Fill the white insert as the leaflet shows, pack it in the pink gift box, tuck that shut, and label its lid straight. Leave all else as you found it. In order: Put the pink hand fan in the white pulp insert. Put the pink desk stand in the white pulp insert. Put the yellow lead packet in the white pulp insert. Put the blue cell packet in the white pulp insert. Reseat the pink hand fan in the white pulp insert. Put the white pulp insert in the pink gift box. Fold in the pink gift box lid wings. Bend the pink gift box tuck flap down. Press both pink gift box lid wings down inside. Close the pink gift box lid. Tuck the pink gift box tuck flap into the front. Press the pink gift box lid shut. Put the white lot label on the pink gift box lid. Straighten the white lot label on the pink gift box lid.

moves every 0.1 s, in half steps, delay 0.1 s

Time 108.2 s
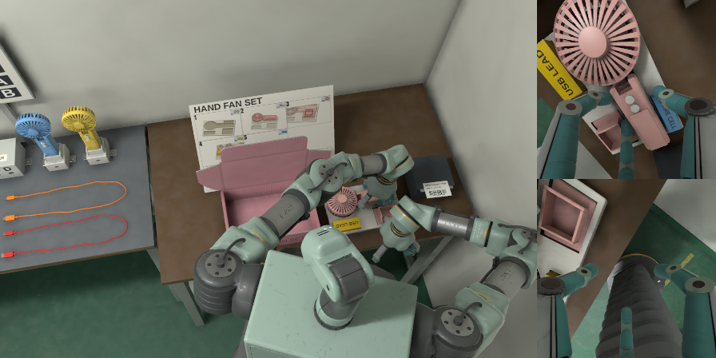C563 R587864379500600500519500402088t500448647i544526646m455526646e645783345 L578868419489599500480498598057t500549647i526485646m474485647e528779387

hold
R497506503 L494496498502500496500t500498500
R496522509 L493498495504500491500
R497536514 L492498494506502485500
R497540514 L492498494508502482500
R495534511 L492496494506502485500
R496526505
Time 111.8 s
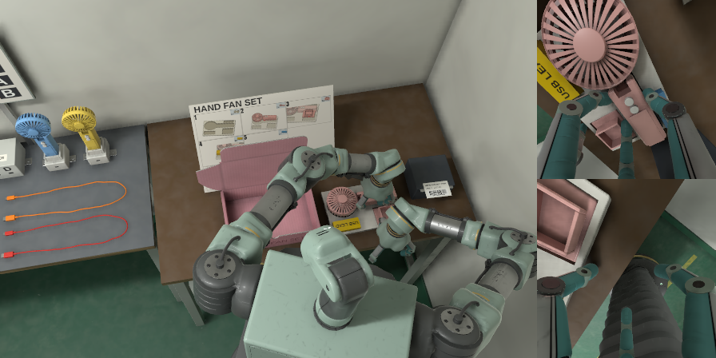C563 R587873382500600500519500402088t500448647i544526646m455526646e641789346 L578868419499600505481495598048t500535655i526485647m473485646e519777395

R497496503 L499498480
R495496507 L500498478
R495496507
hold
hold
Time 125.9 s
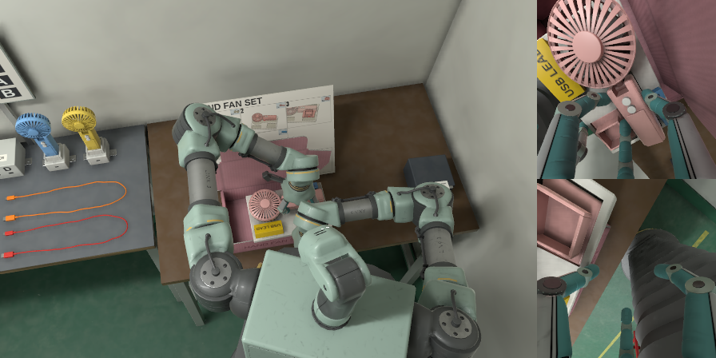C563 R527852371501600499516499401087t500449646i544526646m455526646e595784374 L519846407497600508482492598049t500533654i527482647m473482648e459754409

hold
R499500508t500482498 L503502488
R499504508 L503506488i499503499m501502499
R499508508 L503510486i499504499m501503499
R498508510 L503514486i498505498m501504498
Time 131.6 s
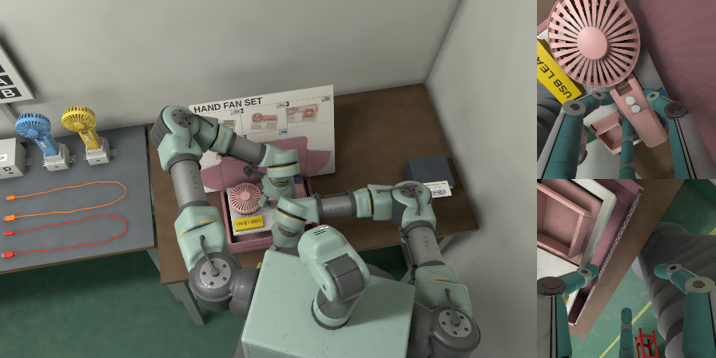C563 R512852375498600501515502401087t500448646i544526646m455526646e583785375 L505846411495600508484491598046t500537654i524487647m474487647e448752406

R499532508504500502500 L503528493
R500540506 L503540493
R500548506 L504548491498500499500
R500554506 L502554490
R498558504 L502556490
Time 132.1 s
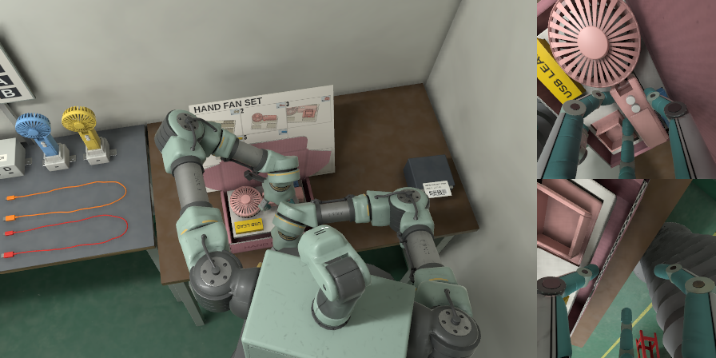C563 R512860376497600502515503401087t500449646i544526646m455526646e583789373 L505853411494599509484490598046t500537654i525488647m474488647e449757407

R500554506 L502554490
R500550504 L502550490
R500540504 L502540490
R500532504 L503530488
R500522504 L503520488
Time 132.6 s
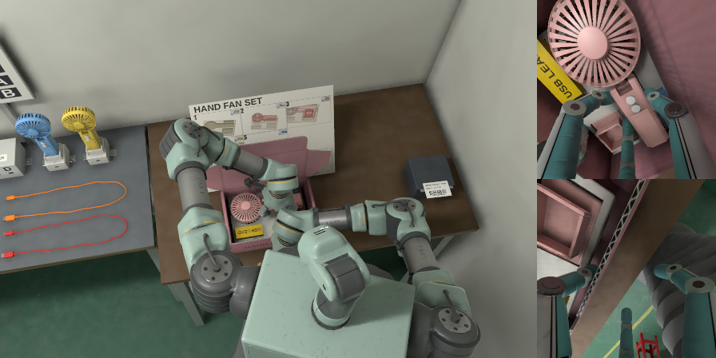C563 R512871376497600502515503401087t500449646i544526646m455526646e582797369 L505864411494599509484490598046t500537654i525488647m474488647e451766406

R500514506t500489500 L503514488
R500508506
hold
hold
hold
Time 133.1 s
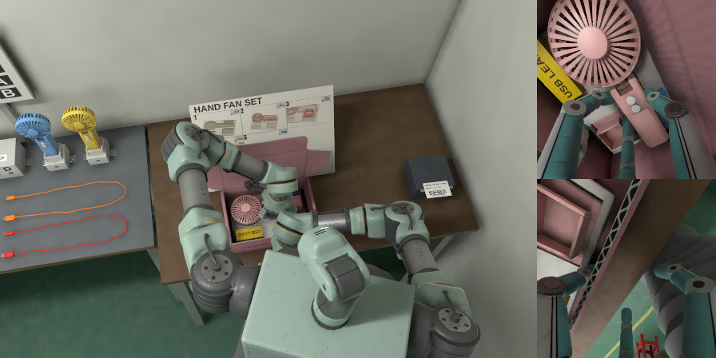C563 R512873376497600502515503401087t500449647i544526646m455526646e581798368 L505867411494599510484489598046t500537654i524488647m474488647e451767406

R498496504 L503500493t500482497i499499500m501499500
R499496502e498490506 L502502494t500497500i499500500m500499500
R500496500t500488499e497484507 Lt500501500i501500500m499500500
R500496500e498482510 L502500496t500503499i502500499m497500499
Re499486508 Lt500502499i504499500m496499500
R500496500 L503498499t500500497i505497500m494496500
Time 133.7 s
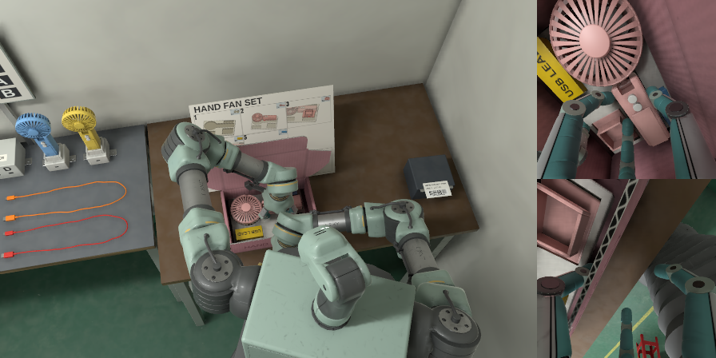C563 R512873376497600503515503401089t500446646i544526646m455526646e581796369 L505867411494599509484490598051t500542655i525487648m473488647e451768406

Rt500494500 L501496498t500507494i511493499m486489500
Rt500495500 L501494498t500508491i516490499m477482499
Rt500496500 L501494498t500504493i512492499m476480499
Rt500496500 L502496494t500497498i505496500m478481499
Rt500496500 Lt500495500i498500500m481482498
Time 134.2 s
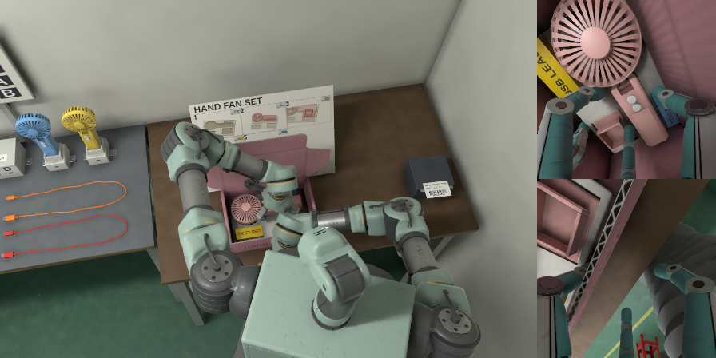C563 R512873375497600503515503401089t500445646i544526646m455526646e581795370 L505867411494599509483490598076t500549646i540478647m459482645e451767406

R501496503t500496500 Lt500495501i496502500m485483498
Lt500496500
Lm491486499
Lt500500501m494486499
Lm496487500
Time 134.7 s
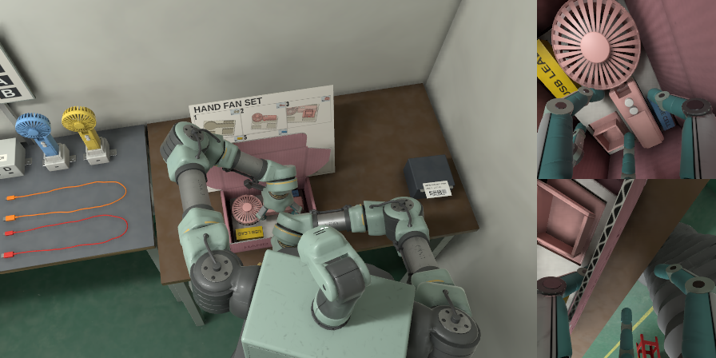C563 R512873375497600503515503401087t500449647i544526646m455526646e581795370 L505866412494599509482490598080t500542646i537479647m446475645e451767406

Lt500501500m498487500
Lm500488500
Rt500493500 Lm501488500
Lm502488500
Rt500492500 Lm504487500
Lm505487500
Lm506487500
Lm507487500
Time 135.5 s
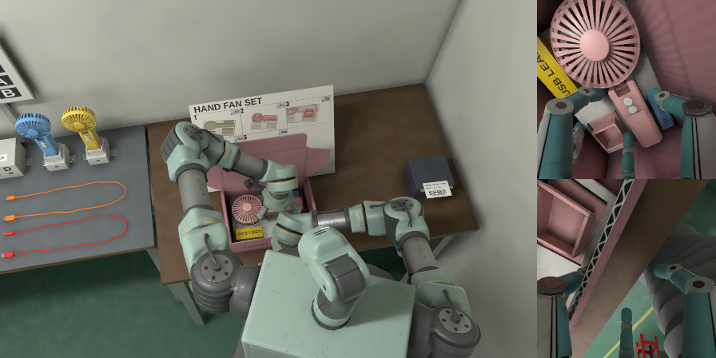C563 R512873375497600503516503401087t500449647i544526646m455526646e581795370 L505866412494599509482490598079t500542646i537479647m448474647e451767406

Lm508487499
Lm508487499
Lm507487499
Rt500491499 Lm506487499
Lt500501501
hold
Rt500491500 Lm503486499
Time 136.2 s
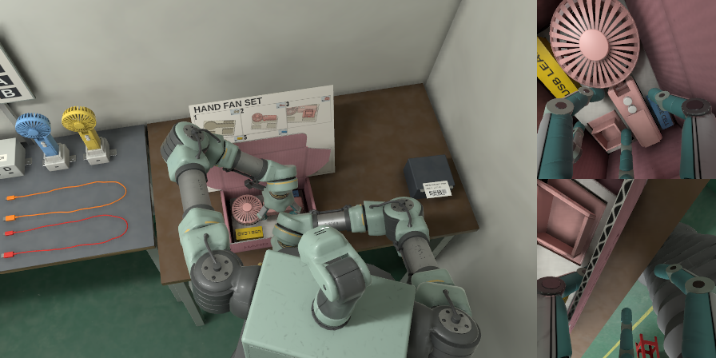C563 R512873375497600502516503401087t500449646i544526646m455526646e581795370 L505866412494599509482490598076t500543647i537479647m456474646e451767406

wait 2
Rt500491500 Lm501487500
Lt500499499
Lm500487500
R501496503 L499500491t500497499i497501500m507502500
R503496499t500490500 L500500494t500497499i496502499m503502499
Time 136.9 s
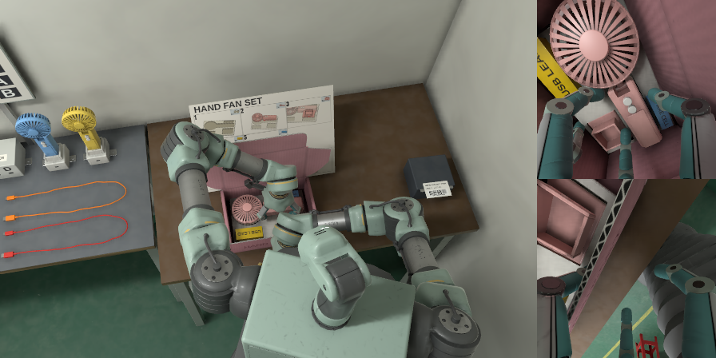C563 R512873375497600502516503401087t500449646i544526646m455526646e581795370 L505866412494599509482490598074t500542647i537479647m457474647e451767406

R503494497 L500496496t500489498i486508497m514509498
R502490496 L498490499t500480495i476514492m524513494
R501482498t500494500 L500478500t500479494i476514491m524513493
R500468500 L500464496t500505501i509496502m497498501
R502452501t500498500 L503444488t500507501i517494504m488496503
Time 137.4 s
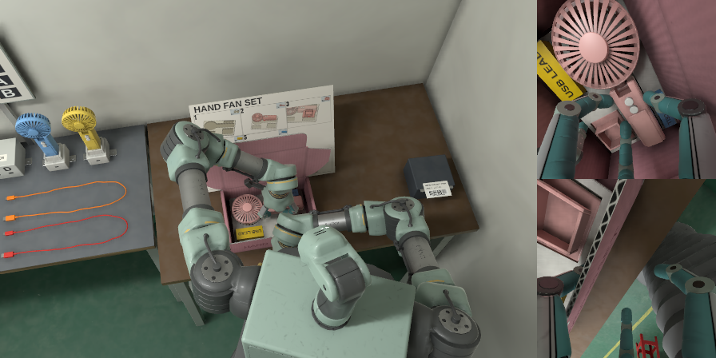C563 R512872375497600503515503401091t500443647i544526646m455526646e581795370 L505865412494599508483491598044t500535646i521484643m475483644e451767406

R503436499 L505424478t500508502i522493505m485496504
R502426496t500504500 L506408470t500504501i510496502m492498502
R502420494t500506500 L506398464t500499500i501500500m499500500e490434504
R503410486 L506410466i497501499m502500499e498440504
R505400472 L504442476
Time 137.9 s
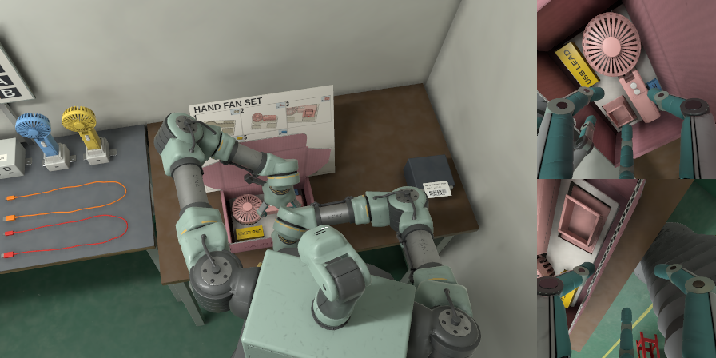C563 R512860375497600503515504401090t500444647i544526646m455526646e582788374 L505851408494599509484490598069t500542647i538479647m463480647e448757406

R507408468t500502500 L503472486
R504438474
hold
hold
hold
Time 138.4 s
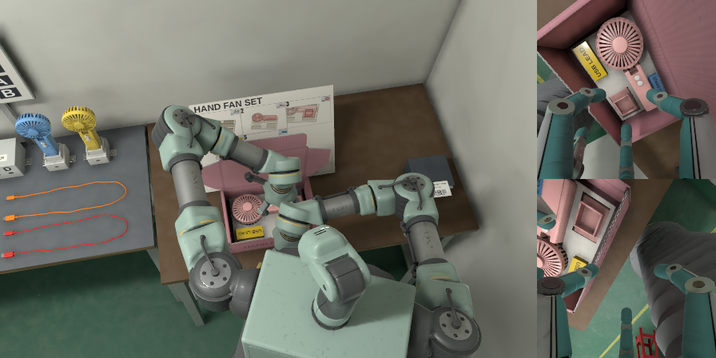C563 R513846371497600503515504401088t500448647i544526646m455526646e583779377 L506844405494599509484491598065t500540647i535479647m465480646e448752407

hold
B500499501
B501496509
B503489524
B504481541
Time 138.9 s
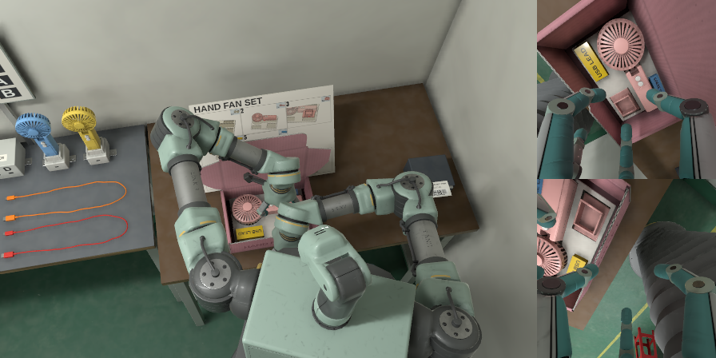C563 R512845370497600503519503402088t500448647i544526646m455526646e583779379 L504844404494599508481491598065t500540647i535479647m465480646e447752404

B506475555
B507471563
B508469567
B508470566
R498498499 B507474559
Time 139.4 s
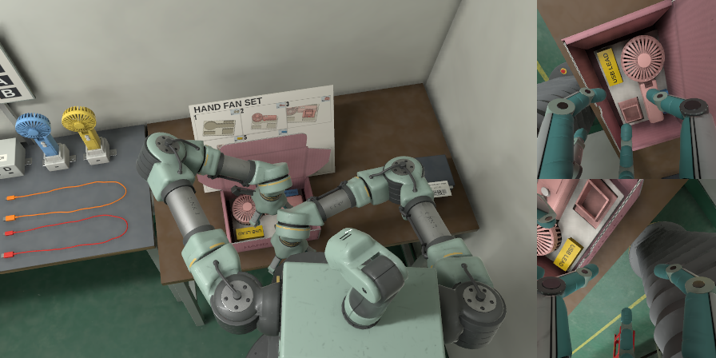C563 R512845366496600502538504408088t500448647i544526646m455526646e579779388 L497844398492599507461490592065t500540647i535479647m465480646e441752389

B505479547
L497498497 B503486532
B501494515
hold
hold
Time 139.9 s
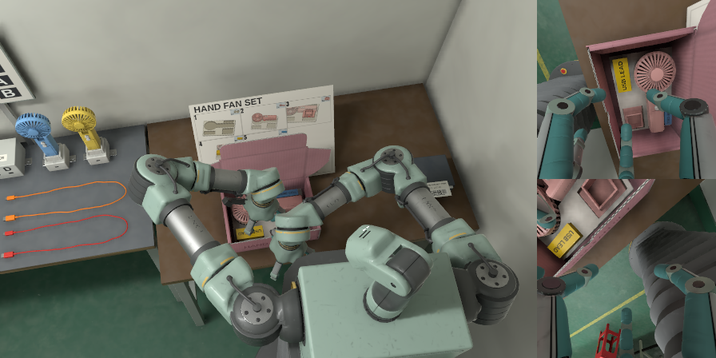C563 R511845364496600502549504413088t500448647i544526646m455526646e574779395 L492844394491599506450491586065t500540647i535479647m465480646e438752375

hold
hold
hold
hold
hold
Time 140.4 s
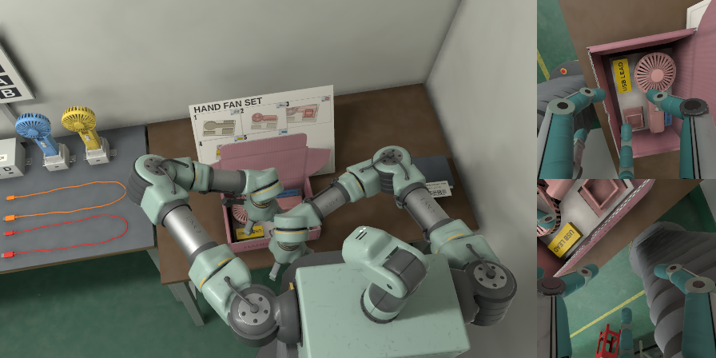C563 R511845364496600502549503413088t500448647i544526646m455526646e574779395 L492844394491599506450491586065t500540647i535479647m465480646e438752375

hold
hold
E494501
E471504
E439509
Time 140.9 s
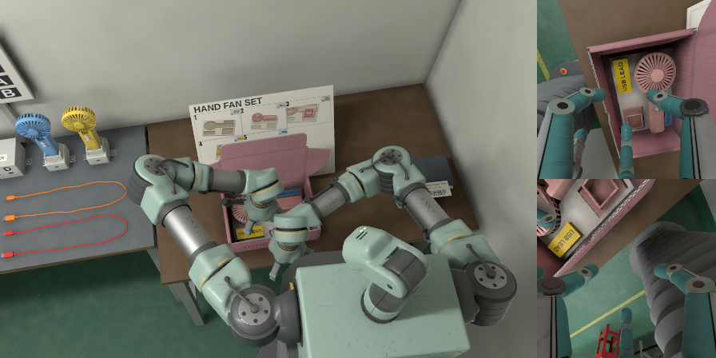C563 R511845364496600502549503413088t500448647i544526646m455526646e574779395 L492844394491599506450491586065t500540647i535479647m465480646e438752375

E409513
E395515
E402514
E429510
hold
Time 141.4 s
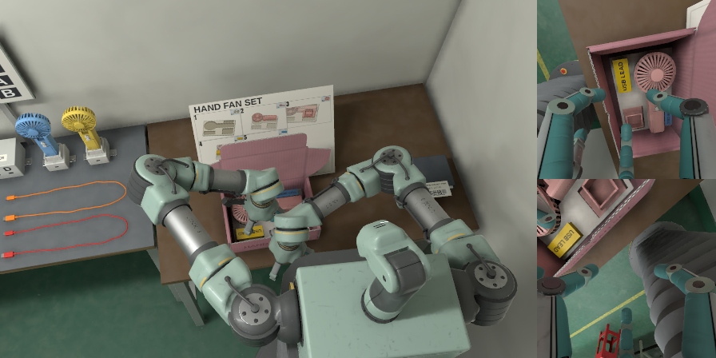C563 R511845364496600502549503413088t500448647i544526646m455526646e574779395 L492844394491599506450491586065t500540647i535479647m465480646e438752375

hold
hold
hold
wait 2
R504496501500496500500t500501500i499499500m501499500 L498490500500498498500t500501500m499500500
R511486516505474497500t500502500i497498500m503498500 L468456506506492491500t500509500i507496500m493496500
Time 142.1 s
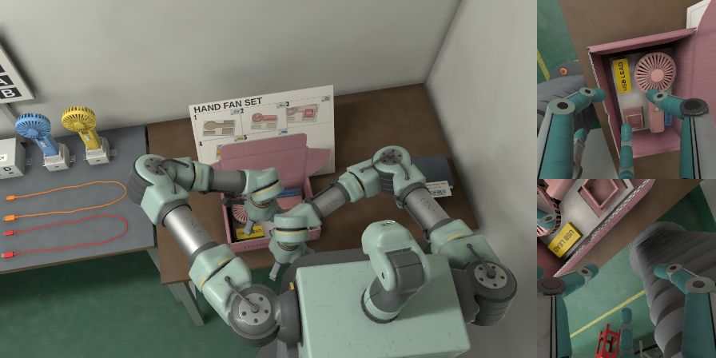C563 R511845364496600502549503413088t500448647i544526646m455526646e574779395 L492844394491599506450491586065t500540647i535479647m465480646e438752375

R520474532509448494500t500508499i490494499m510494499 L434418516511486484500
R526464546512426492500t500503500i497498500m503498500 L407388521515480476500
R527460550514418490500i501501500m499500500 L396374525517478473500m497498500
R531458553514414490500t500498501 L393372531518476471500
R533458553514414490500 L398378544518476469500e420466371
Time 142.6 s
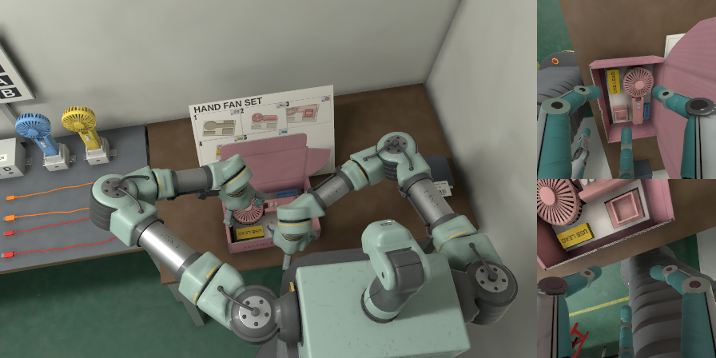C563 R514840372499600508579506439079t500452646i540523646m459523646e575769399 L478827398503599513440491579081t500549647i542476647m458476646e422745359

R535458555512414490500t500499500m499501500 L416408578518476469500
R533458555512414490500 L440442607518478471500
R533460555512414490500 L464472593512484480500
R533460555514414490500 L483488558508490489500
R533460555514414490500
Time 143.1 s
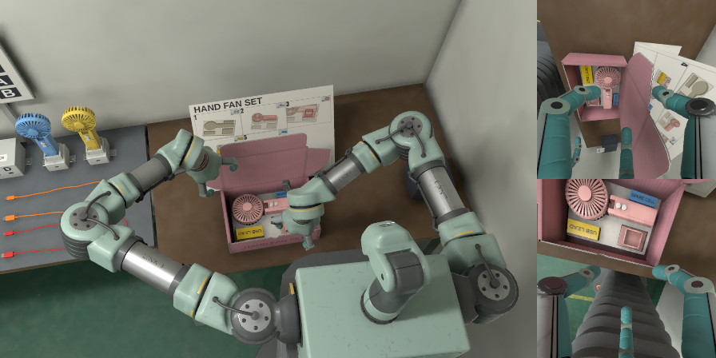C563 R521832385498599517600502501082t500451647i542525646m458524646e582749402 L463813415519595526427496569081t500549647i542476647m458476646e412742343

R533458553514414490500
R531456551514414490500
R531456551514414490500
R533458553514414490500
R533460555514414490500
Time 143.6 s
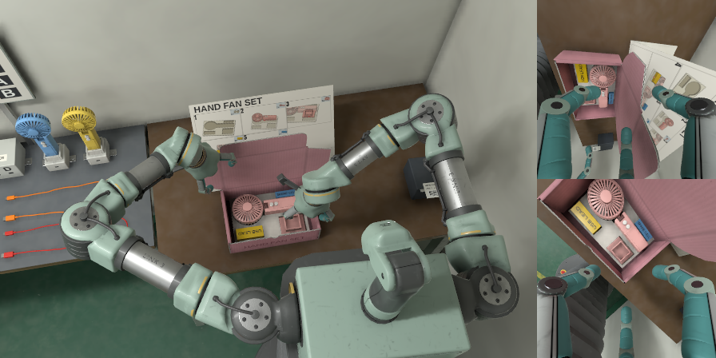C563 R526825395493597523585494553082t500451647i542525646m458524646e588737403 L463813415520594527427496568081t500549647i542476647m458476646e412742343

R533460555514414490500
R533460555514414490500
R533460555514414490500
R530460556514414490500
R524466557514412490500
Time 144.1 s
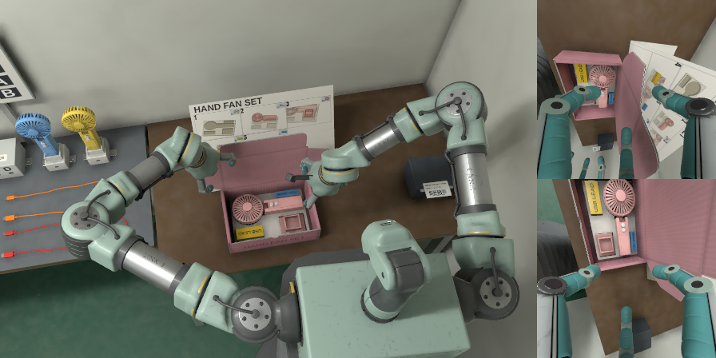C563 R532816407484595525535482592082t500451647i542525646m458524646e601723401 L463813416520594527427496568081t500549647i542476647m458476646e412742343

R517472560514412490500
R508480565514414490500
R501488569514414490500
R495492572514414490500
R494494568514418490500
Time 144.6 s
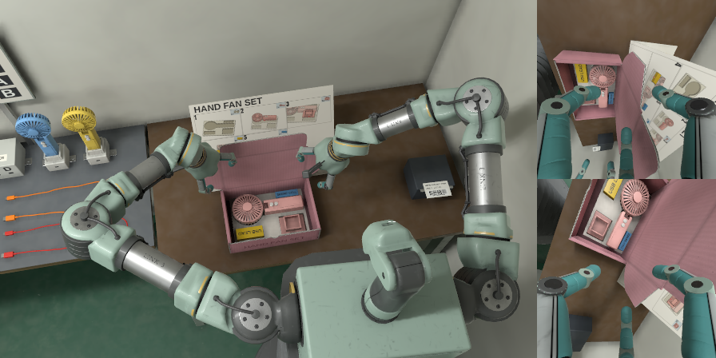C563 R533813419476595522481473595082t500451647i542525646m458524646e607720400 L463813416520594527427496568081t500549647i542476647m458476646e412742343

R495496548511440494500
R499496526507464497500
hold
hold
R503498496
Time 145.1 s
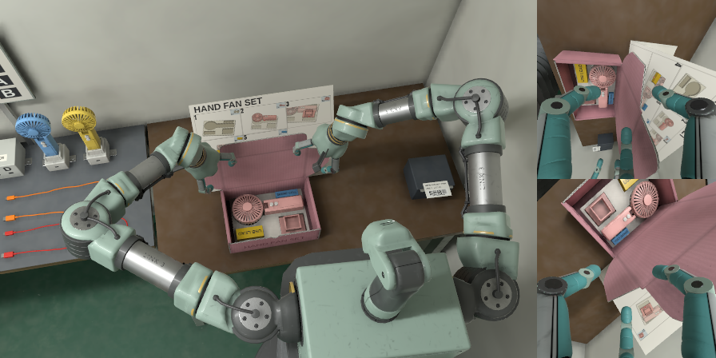C563 R532812427473594519451470582082t500451647i542525646m458524646e608721400 L463813416520594527427496568081t500549647i542476647m458476646e412742343

hold
R503512496 L502510498
R505536497 L505534497
R505556495 L505554497
R503564496 L505562497
R498552491502516500500 L509550494500484500500
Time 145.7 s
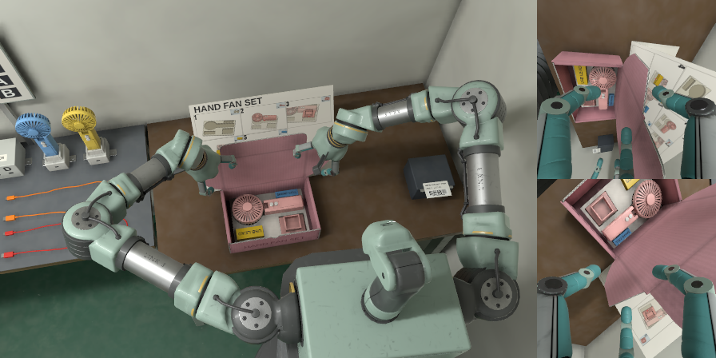C563 R532818427473594519451470582082t500451647i542525646m458524646e607726402 L463818416520594527427496568081t500549647i542476647m458476646e412745344

R491532482502544500500 L519530485500456500500
R485514471500564500500 L528512479500438500500e509506518
R480502464500568500500 L533502474500432500500
R478498463500564502500 L536498472500436500500
R476498465500558502500 L537498474498442498500
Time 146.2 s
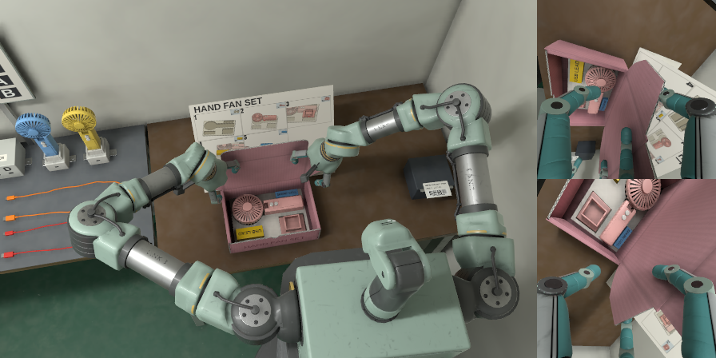C563 R530824424479594525475470592083t500451647i542524646m457526646e600728402 L466824413512594531411496546082t500550647i542476647m458475646e413747346

R475498469498552502500i501501501m503497500 L538498481498448498500
R471498472495546503500i501502501m504495500 L541498485496454497500t500496500
R468496476493540503500i502503501m505493500 L541496489494460497500t500498500i499501500m500502500
R467496480493532503500m506492500 L542496492495468495500t500495500i494504500m505504500
R466496484494524501500i502503500m507492500 L542496495494476497500t500492499i491505499m508506499
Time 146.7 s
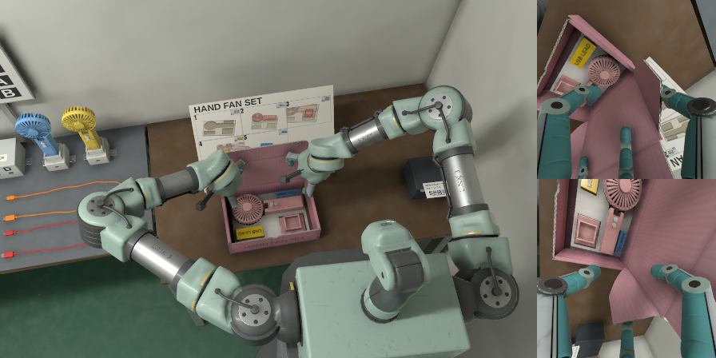C563 R525824418488595529511472595084t500451647i542523647m454528647e590729402 L473824410501595531401498510082t500552647i542476647m461476646e418749353

R468496486496518501500i502503500m507492500 L537496497496482497500t500492499m506504499e524498535
R474496489m507492500 L533496500t500497500i505497500m494497500
R479496492498506502500i503503499m507493499 L526496501t500498500
R485498493i503504499 L520496500
Rm506494499
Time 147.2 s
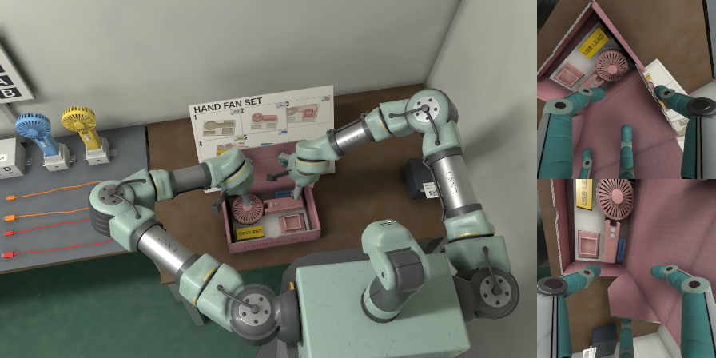C563 R520824417491595529520474594082t500451647i541524647m457525647e585730401 L479824410500595530400500500078t500551647i539477646m461478646e421749358

R494498497i503503500 Lt500496500
L505498497498500500500t500495500m498499500
hold
Lt500494500
Ri503501500 Lm498499501
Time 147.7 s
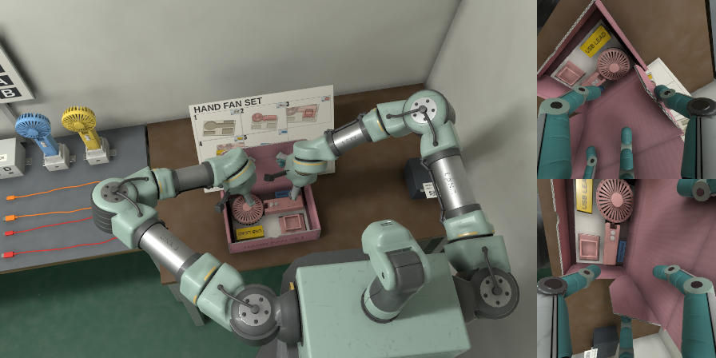C563 R519824416491596528521474594081t500451647i542525647m458523647e584730401 L480824410500596529400500499083t500551647i542476646m458476646e422749359

Rm504496499
hold
R500496498t500504500i498499500m503498500 L502496498t500498500i496502500m503502500
R506492499498496500500t500512500i490494500m501500500 L496492497498504500500t500499499i490506500m510506499
R514486501498494500500t500512500 L490486498498508500500i490506500
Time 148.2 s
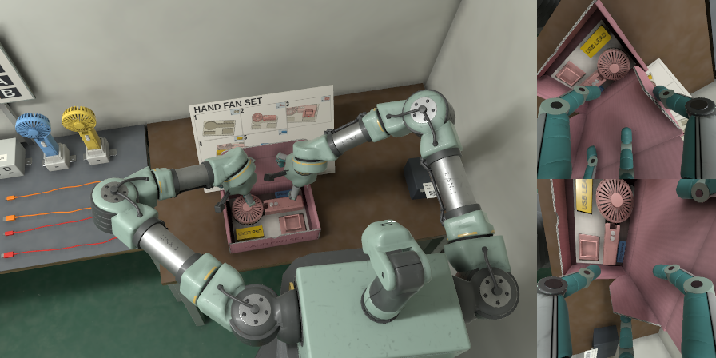C563 R518824416491596528521474594080t500453647i542524647m458523646e584730401 L480824410500596529400500500081t500550647i541476646m458476647e422749359

R520472500500488500500t500512500i490494500m501501500 L485474495500512502500t500499500i490506500m510506500
R523460498502484498500t500505500i490494500m501501500 L483460493502516502500t500499500i490506500m510506500
R523444496504480499500t500505500i495497500m501500500 L486442489504520503500i490506500m510506500
R526436493502484500500t500504500i495497500m501500500 L488430490506524501500t500499500i490506500m511506500
R554448485491510506500t500503499i497498499m505497500 L496422489514538492500i496502500m505503500
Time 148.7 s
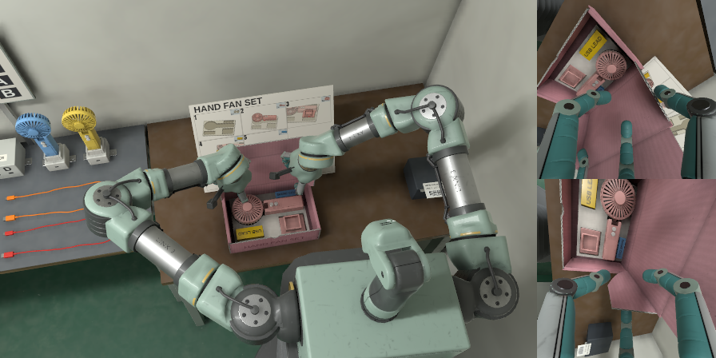C563 R521819417489595528513474596062t500466647i529517647m457525647e588726401 L477819409502596529400499508060t500551647i527484647m472484647e419746355

R588468478479540512500t500506498i492496497m510494499 L504420491522552482500t500491499i493504497m507504497
R616486477470562517500t500507498i491495497m511494499 L509420494527564473500t500489499i493504496m507504496
R625492484466574520500t500500501i500500501m504498500 L511420494531570467500t500494500i497502500m504502500e454504406
R621492504463578522500m507496501 L511420494533572465500t500490501m500500502e461504412
R613488527461578521500t500502500i498499500m506496499 L511422498533572465500t500489501m499500503e469508425
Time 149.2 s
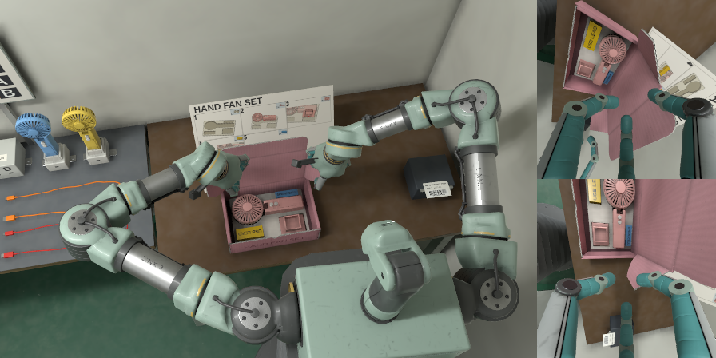C563 R537813414487597518537488592044t500474645i521512645m467519646e608723401 L478804408525589537410507542038t500541646i517490644m483490644e411743340

R602484553461576521500t500512496i486492494m517490495 L507430507533570465500t500488500i500500501m500500501
R590482572464576520500t500499500i502501500m504498500 L503440519533568465500t500488500
R565482579466574520500 L497458536533568465500t500496499i495502499m505503498e501536508
R537484576466572520500e531528496 L493472550532566467500t500499500i500500501m501500500e512554537
R494488566466574520500e496538509 L490486563532568467500t500497500i499500500m501500500e526572566
